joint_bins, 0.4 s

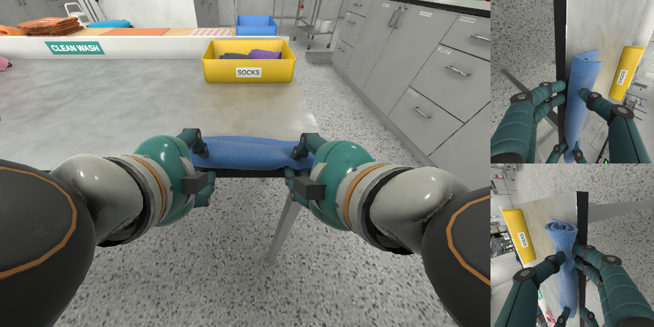R joints 92 30 -126 132 9 -92 -34, 374 -86 821, 77 9 -63, -63 0 -77, 6, tips 0 -17 147, 12 6 147, -12 6 148. L joints 93 28 -124 131 12 -91 -35, 375 70 824, 76 -10 -65, 65 0 76, 20, tips 0 19 146, 12 -18 146, -12 -18 146. Torso joints 482. Base. Head 0 48. Camera 187 0 1036, 67 0 -74, 0 -100 0

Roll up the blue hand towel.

128 128 128 128 128 128 128 0 128 128 128 128 128 128 128 128 128 133 133 131 131 134 133 125 86 128 128 128 128 133 130 128 131 130 128 128 128 128 128 128
